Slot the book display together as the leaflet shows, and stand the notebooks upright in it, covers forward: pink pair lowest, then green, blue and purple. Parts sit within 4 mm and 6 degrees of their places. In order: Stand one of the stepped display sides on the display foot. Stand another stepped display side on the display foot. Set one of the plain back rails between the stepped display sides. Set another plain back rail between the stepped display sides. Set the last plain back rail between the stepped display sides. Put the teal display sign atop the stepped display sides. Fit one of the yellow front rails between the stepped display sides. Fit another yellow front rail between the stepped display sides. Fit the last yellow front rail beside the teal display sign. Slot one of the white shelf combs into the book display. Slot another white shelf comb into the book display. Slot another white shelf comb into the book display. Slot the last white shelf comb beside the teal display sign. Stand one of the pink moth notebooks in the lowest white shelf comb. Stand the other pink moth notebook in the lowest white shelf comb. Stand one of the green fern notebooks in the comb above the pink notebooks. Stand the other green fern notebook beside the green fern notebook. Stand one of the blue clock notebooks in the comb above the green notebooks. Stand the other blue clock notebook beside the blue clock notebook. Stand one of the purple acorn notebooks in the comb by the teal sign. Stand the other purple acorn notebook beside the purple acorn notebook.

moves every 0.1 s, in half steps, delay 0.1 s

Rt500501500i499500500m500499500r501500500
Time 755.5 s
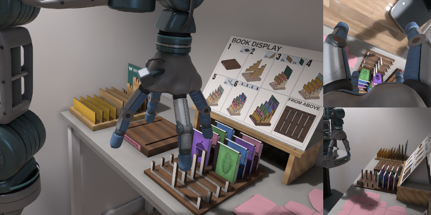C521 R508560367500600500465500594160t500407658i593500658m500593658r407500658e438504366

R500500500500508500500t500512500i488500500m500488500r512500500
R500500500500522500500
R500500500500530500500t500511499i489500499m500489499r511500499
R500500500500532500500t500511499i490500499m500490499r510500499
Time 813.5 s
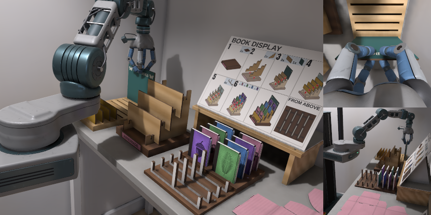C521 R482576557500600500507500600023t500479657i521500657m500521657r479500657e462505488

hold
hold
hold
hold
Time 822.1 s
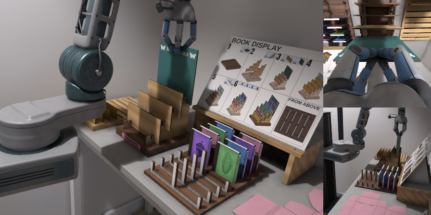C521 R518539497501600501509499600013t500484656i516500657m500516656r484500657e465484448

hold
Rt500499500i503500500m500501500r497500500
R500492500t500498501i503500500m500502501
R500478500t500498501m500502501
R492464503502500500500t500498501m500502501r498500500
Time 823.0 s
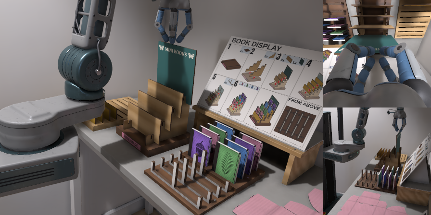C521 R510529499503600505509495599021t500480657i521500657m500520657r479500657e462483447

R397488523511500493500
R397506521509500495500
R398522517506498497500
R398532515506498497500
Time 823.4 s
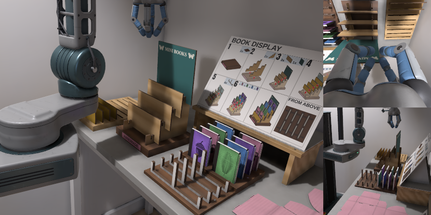C521 R486529505508599513508487599023t500479657i521500657m500521657r479500657e443482438

R398536515504500496500
R398538515502500496500
R398540515500500496500
R400538511500500496500
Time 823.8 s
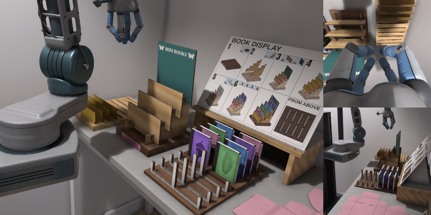C521 R467536507511598515507484598023t500479657i521500657m500521657r479500657e433482433

R400538511500500496500
R402538513498500496500
R406538512498500496500
R414536511
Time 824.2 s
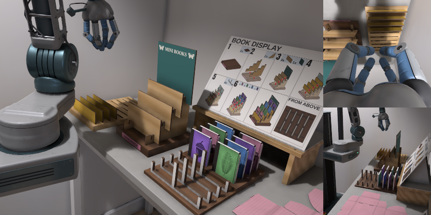C521 R446544510514598515507484598023t500479657i521500657m500521657r479500657e426483431

R425532508500498498500
R441528506500500498500
R455526505500500498500
R472520503
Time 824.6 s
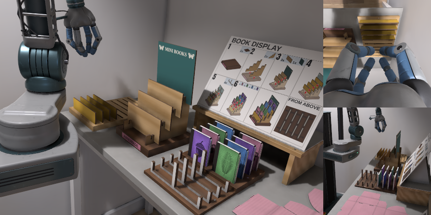C521 R432551511517597515507484598023t500479657i521500657m500521657r479500657e422483431

hold
R498502500
hold
hold
R502502500
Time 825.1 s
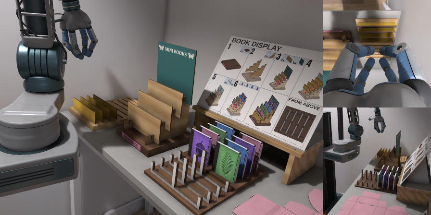C521 R429553512517597515506484598023t500479657i521500657m500521657r479500657e421483432

R502508500e502508502
R500518500e502520502
R500530500e500532500
R500538500e500540500
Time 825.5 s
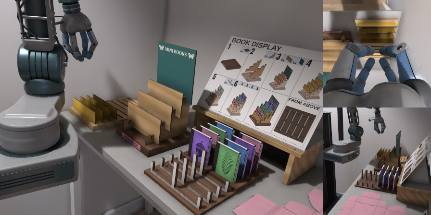C521 R429556512517597515506484599023t500479657i521500657m500521657r479500657e422485432

R500548500e500544500
R500556500e502544500
R502550498e502542500
R500542498e500542500
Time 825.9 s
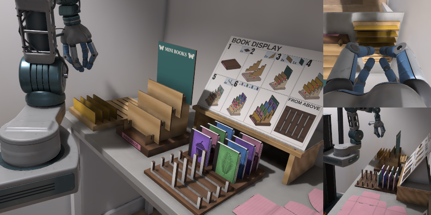C521 R429567512517597515507484599023t500479657i521500657m500521657r479500657e422493432

R500540500e500542500
R500542500e500542502
R500540500e500542500
R500542500e500542500
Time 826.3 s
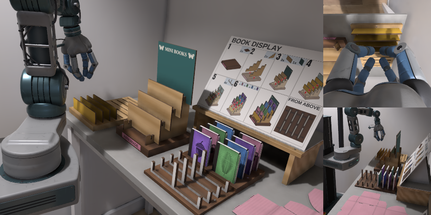C521 R429576512517597515506484599023t500479657i521500657m500521657r479500657e422502432

R500540500e500542500
R500542500e500542500
R500540500e500542500
R500540500e500542500
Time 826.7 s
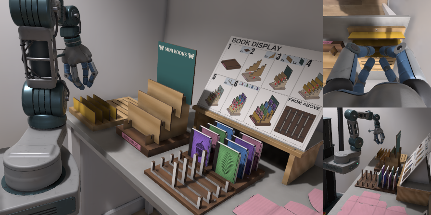C521 R429585512517597515506484598023t500479657i521500657m500521657r479500657e422511432

R500540500e500542500
R500540498e500542500
R500542498e500542500
R500544500e500542500
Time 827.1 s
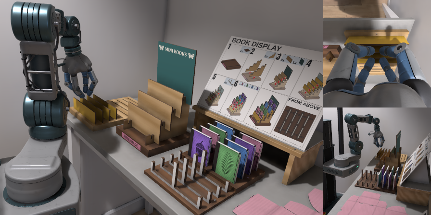C521 R429593512517597515506484598023t500479657i521500657m500521657r479500657e422520432

R500542500e500542502
R500540500e500542502
R500538500e500542500
R500534500e500542500
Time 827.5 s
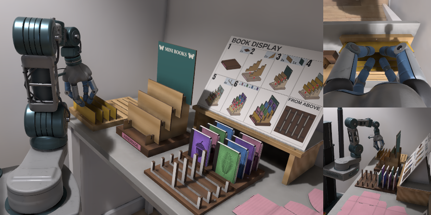C521 R429602512517597515506484599023t500479657i521500657m500521657r479500657e422529432

R500526500e498538500
R500514500e498522502
hold
hold
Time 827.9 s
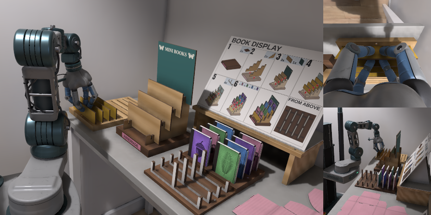C521 R429607512517597515506484598023t500479657i521500657m500521657r479500657e421537432

Rt500504500i496500500m500495500r504500500
hold
Rt500504500i496500500m500495500r504500500
Rt500504500i496500500m500495500r505500500
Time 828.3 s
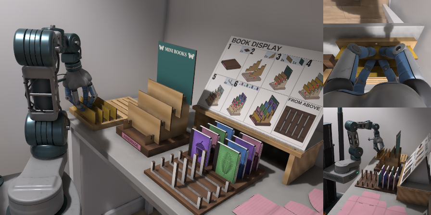C521 R429607512517597515506484599015t500482657i518500657m500517657r482500657e421536432

Rt500504500i496500500m500495500
Rt500499500i501500500m500500499r505500500
Rt500503498i494500497m500493496r506500497
Rt500513492i480500488m500479487r520500488
Rt500522487i468500478m500468478r530500478
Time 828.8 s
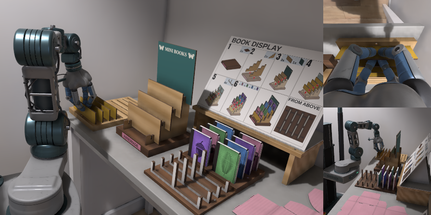C521 R429607512517598515506484599010t500484657i516500657m500514657r486500657e421536432

Rt500523485i466500475m500466475r533500475
R502498500t500521487r532500476
R502482500
R502462500
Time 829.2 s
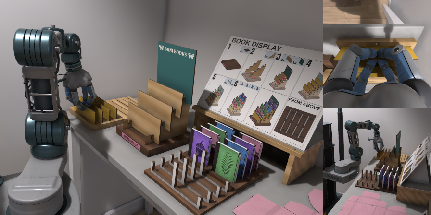C521 R429607511516598514506484599006t500487655i513500656m500512656r488500656e421536432

R509448493504500500500
R518444484508500503500
R534438466511502505500
R550436449515502508500
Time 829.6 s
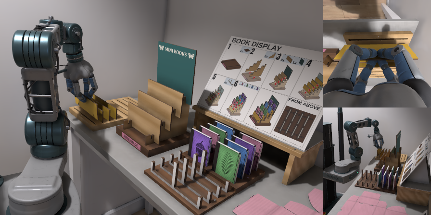C521 R432596509515597518507481598005t500487655i513500656m500512656r488500656e422537430

R567450439515502506500
R579468436512502499500
R587484437507502495500
R589496437501500490500
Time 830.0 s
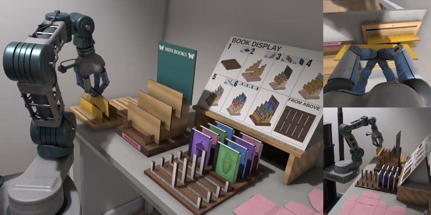C521 R446586497512595528509470595005t500487655i513500656m500512656r488500656e424543415

R593502438497502490500
R591504440495502489500
R591504442495502489500
R589506443495502487500
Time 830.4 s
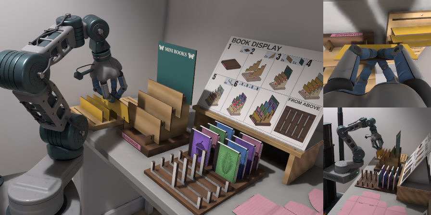C521 R465586484519594528507471595005t500487655i513500656m500512656r488500656e422547409

R580506450495502489500
R569508457495502491500
R556510466495502493500
R545512475497502494500
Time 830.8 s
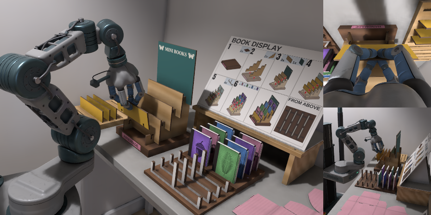C521 R482587474525594524506473596005t500487655i513500656m500512656r488500656e423549407

R530516487
R515518496498500498500
R504512500m501468476r531499476
hold
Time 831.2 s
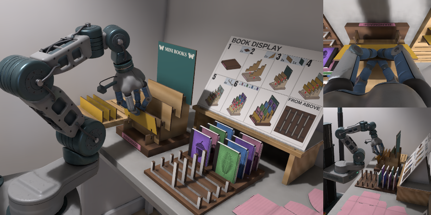C521 R487590471528593523506475597005t500487655i513500656m500512656r488500656e425549405

hold
hold
R500500500i467499476m501468476r531499476
R500504502i467499476m501468476r531499476
R500508504i467499476m501468476r531499476
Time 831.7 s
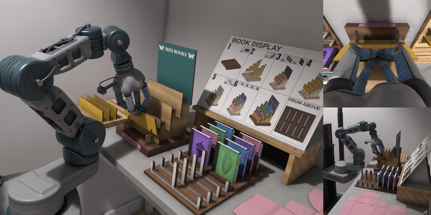C521 R487591472528593523506475597005t500487655i513500656m500512656r488500656e425549405

R500510504i468499476m501468476r531499476
R500510502502500500500i468499476m502468476r531499476
R500512502i467499476m502468476r531499476
R500512500i467499476m502468476r531499476
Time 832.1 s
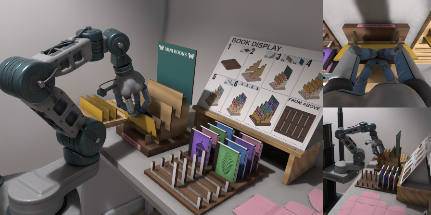C521 R487593472528593523506474596005t500487655i513500656m500512656r488500656e427550404

R500512500i467499476m502468476r531499476
R500510498i467499476m502468476r531499476
R498510498i467499476m502468476r531499476
R498510500i467499476m502468476r531499476
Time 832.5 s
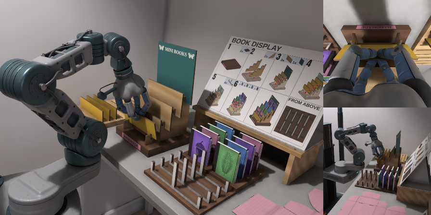C521 R487596472528593524506474596005t500487655i513500656m500512656r488500656e428550402

R500508500i467499476m502468477r531499477
R500506500i467499476m502468477r531499477
R500504500i467499475m502468476r531499476
Ri467499476m502468476r531499476
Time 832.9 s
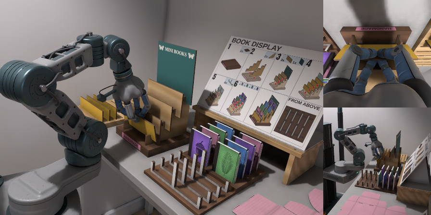C521 R487597472528593524506474596005t500487655i513500656m500512656r488500656e429551401

Ri467499476m502468477r531499477
Rt501520488i467499476m502468477r531499477
Rt500513493i479499487m501479487r520499487
Rt500502499i496500498m500496498r504500498
Rt500498500i502500500m500502500r498500500
Rt500496500i504500500m500504500r497500500
Rt500493500i507500500m500508500r492500500
R500502500502500496500t500491501i508500501m500510501r490500501
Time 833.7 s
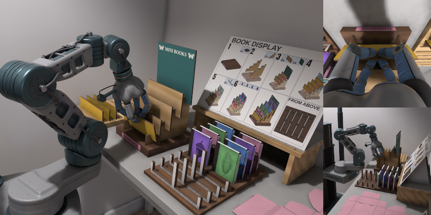C521 R487597472528593524506474596012t500483656i517500656m500514656r486500656e429551400

R498498498505500492500t500492501i508500501m500512501r489500501
R497490494509500487500t500497501i504500501m500511502r489500502
R497484492514500481500t500500501m500509502r491500502
R497482494519500478500r495500502
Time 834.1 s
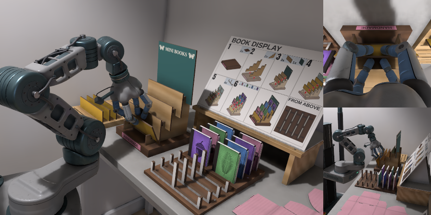C521 R486596471534590528504469595031t500475657i524500657m500525657r475500657e425554398

R496486496516500480500t500501499i496500498m500499499r502500499e468546476
R498492498509500487500t500506497i489500496m500488496r512500496e483526486
Rt500508496i485500493m500483493r517500493
Rt500498501i503500501m500501501r499500501
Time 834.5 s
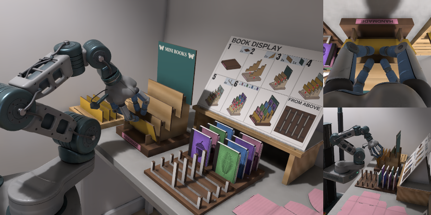C521 R486593471544582537499459591023t500479655i518500655m500522655r479500655e419563393

Rt500498502i503500502m500503502r498500502
Rt500495503i510500504m500508504r492500504
Rt500505501i497500502m500496502r504500502
R502500500t500503500i499500501m500492501r507500501
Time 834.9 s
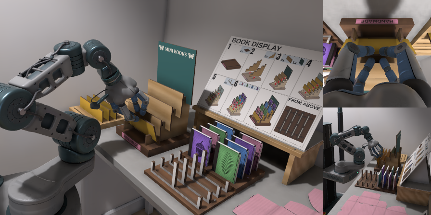C521 R486593471544582537499459591025t500478657i521500656m500522657r478500657e419563393

R502500502t500505500i497500501m500496500r504500500
R504500502t500504500i496500500m500495500r505500500
R504500502t500504500
R504502502t500501499i499500499m500498499r502500499
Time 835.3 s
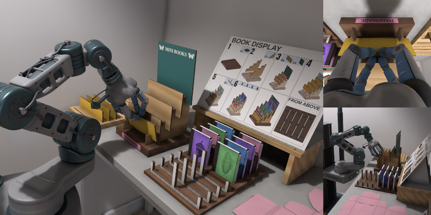C521 R486593471544582537499459591013t500484657i517500657m500516657r485500657e419563393

R504504502t500503498i495500497m500494497r506500497
R504506502t500506497i491500495m500490494r510500494
R502508502t500507497i490500495m500489494r511500494
R502512502m500490495
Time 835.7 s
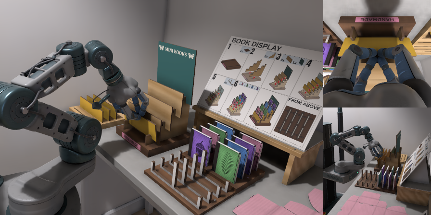C521 R487594472544582537499459591009t500485656i515500656m500513656r487500656e420562393

R502500500r510500495
Ri491500496
R502500502t500505498i492500497m500492497r509500496
Rt500501500i497500499m500497499r504500499
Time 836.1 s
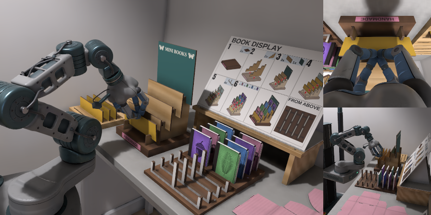C521 R487593472544582537499459591004t500488655i512500655m500511655r489500655e420562393

Ri498500499
hold
Ri497500499m500496498r504500498
R500502500t500498500i501500500m500500499r500500499
R500500500t500494501i506500502m500506501r494500501
R498502500t500492502i509500502m500510502r490500502
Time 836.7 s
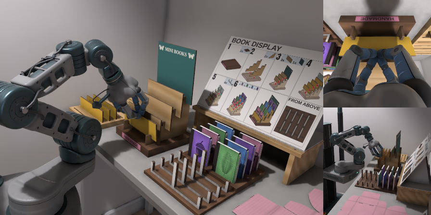C521 R487593472545582537499459591006t500487656i513500655m500512655r488500656e420562394

R496504498m500509502r490500502
R496506498t500496501i505500501m500507502r492500502
R498506498502500498500m500505501r494500501
R498510498502500496500
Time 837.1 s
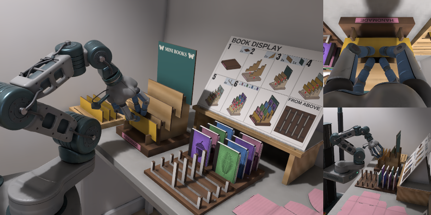C521 R487594471545581537499459591023t500479658i521500657m500521657r478500658e419563393

R496512498502500496500
R498510500m500500501r501500500
R498506498m500498500r503500500
hold
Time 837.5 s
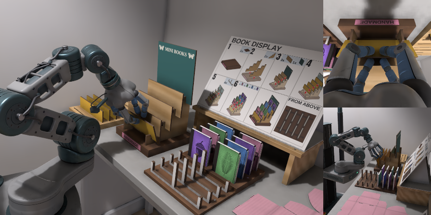C521 R486596471546580538498458591026t500479658i521500657m500523658r476500658e418566392

hold
hold
Rt500506500i495500500m500494500r506500500
hold
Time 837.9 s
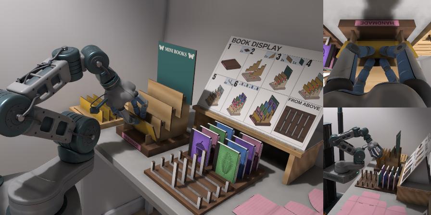C521 R486596471546580538498458591022t500480658i520500657m500521658r480500658e418566391

Rt500506500i495500500m500494500r506500500
R500502500t500506499i495500500m500494499r506500499
Rt500501499i495500500m500498499r502500499
Rt500506497i492500496m500490495r510500495
Rt500515491i479500487m500477486r524500486
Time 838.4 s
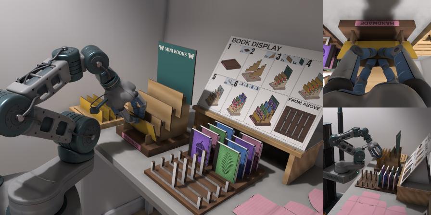C521 R486596471546580538499458591012t500485658i515500658m500516658r484500658e418566391

Rt500523485i468500476m500466476r535500475
R502498500t500524484i466500474m500465474r535500473
R500490500t500523485i467500475m500466475r534500474
R502484502498500502500t500522486i468500476
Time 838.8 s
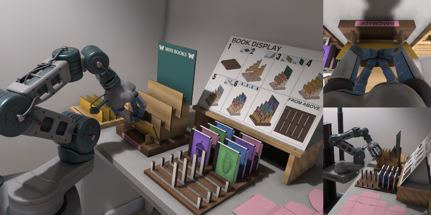C521 R486596471546580538499458591006t500488656i512500656m500513656r488500657e418566391

R506480505491500513500
R509482507481500524500
R511482507477500528500
R509484507479500526500
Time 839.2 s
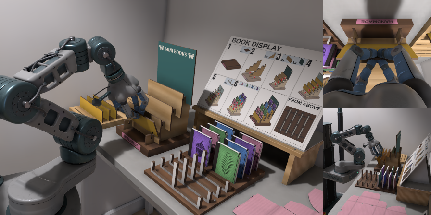C521 R487593471539587532502465593005t500488656i512500656m500512656r488500656e422557397

R506490505488500515500
hold
R498498500500500500500
hold
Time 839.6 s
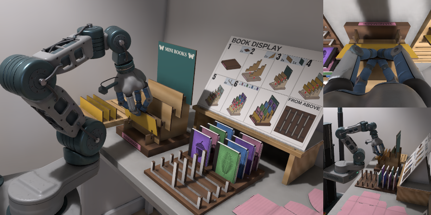C521 R488591472528593523506475597005t500488656i512500656m500512656r488500656e427549405

hold
R500502500
R500506500
R500508500
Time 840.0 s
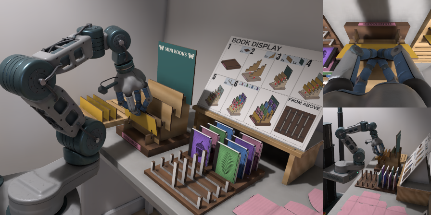C521 R488591472528593523506475597005t500488656i512500656m500512656r488500656e427549405

R500510498
R498512498
R498512498
R498510500i467500475m500467476
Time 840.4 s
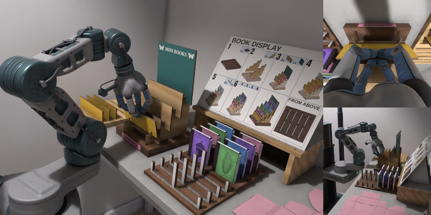C521 R488593472528593523506475597005t500488656i512500656m500512656r488500656e428549403

R500510500
R500510500
R500510500
R500508500
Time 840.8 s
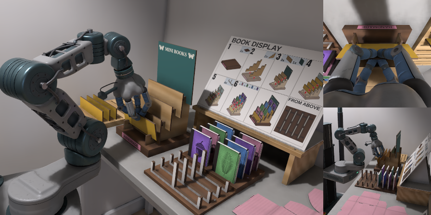C521 R487595472528593523506475597005t500488656i512500656m500512656r488500656e428550402

R500504500
hold
R500500500
hold
hold
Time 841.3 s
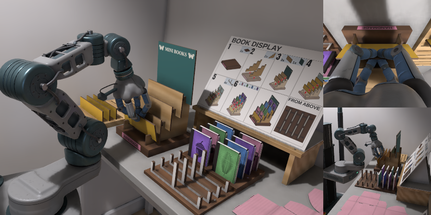C521 R487596472528593523506475597005t500488656i512500656m500512656r488500656e429550401

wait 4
R500496500
R500494500
Rt500521487i467499474r533499475
R500500500
